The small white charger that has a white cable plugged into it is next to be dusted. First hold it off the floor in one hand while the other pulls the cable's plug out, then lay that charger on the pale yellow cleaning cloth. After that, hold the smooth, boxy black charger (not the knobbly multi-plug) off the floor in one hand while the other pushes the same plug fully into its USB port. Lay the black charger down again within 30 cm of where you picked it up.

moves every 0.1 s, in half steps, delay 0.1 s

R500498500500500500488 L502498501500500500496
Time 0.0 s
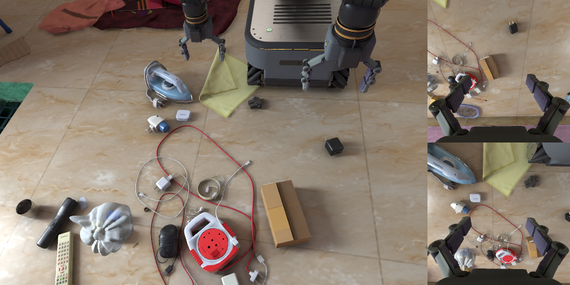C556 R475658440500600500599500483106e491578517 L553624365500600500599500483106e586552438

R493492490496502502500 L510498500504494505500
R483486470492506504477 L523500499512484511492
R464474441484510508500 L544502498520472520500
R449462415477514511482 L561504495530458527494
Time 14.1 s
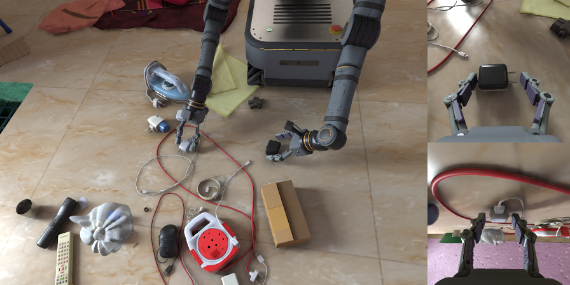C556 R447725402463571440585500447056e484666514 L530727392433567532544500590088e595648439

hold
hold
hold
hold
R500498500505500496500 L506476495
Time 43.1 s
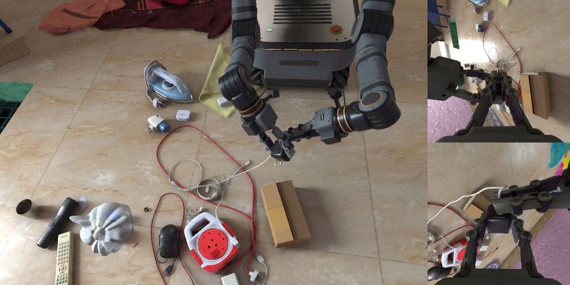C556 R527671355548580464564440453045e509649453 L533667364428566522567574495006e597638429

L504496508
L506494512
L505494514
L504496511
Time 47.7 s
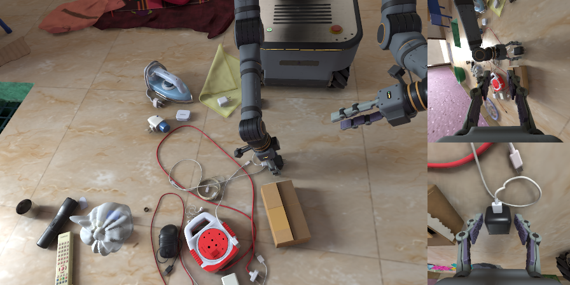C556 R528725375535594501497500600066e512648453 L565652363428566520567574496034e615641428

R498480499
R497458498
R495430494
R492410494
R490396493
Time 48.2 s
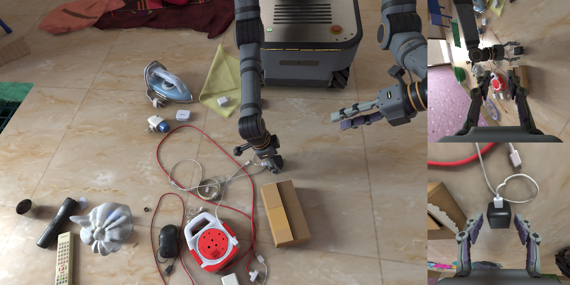C556 R528718375535594501497500600066e513650455 L565652363428566520567574496034e615641428

R489392494
R491404496
R492422497
R496450499
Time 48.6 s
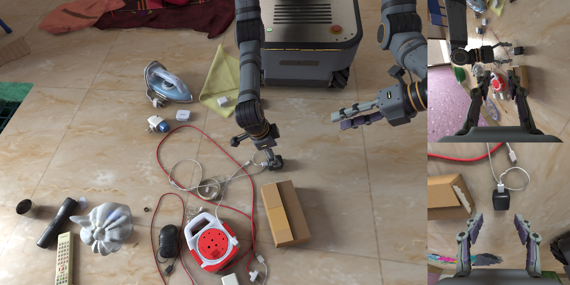C556 R526702374535594500497501600066e513650455 L565652363428566520567574496034e615641428

hold
hold
hold
hold
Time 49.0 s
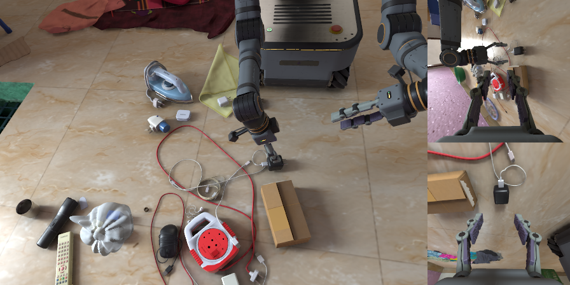C556 R525698374535594501497500600066e513650454 L565652363428566520567574496034e615641428

hold
hold
hold
hold
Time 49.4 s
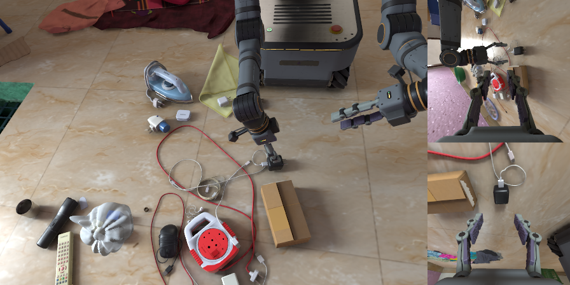C556 R525698374535594501497500600066e513649454 L565652363428566520567574496034e615641428

hold
hold
hold
hold
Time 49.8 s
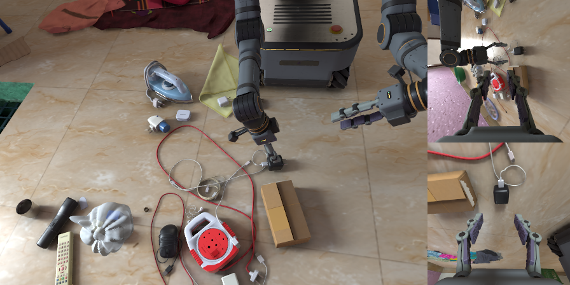C556 R525698374535594501497500600066e513649454 L565652363428566520567574496034e615641428

done
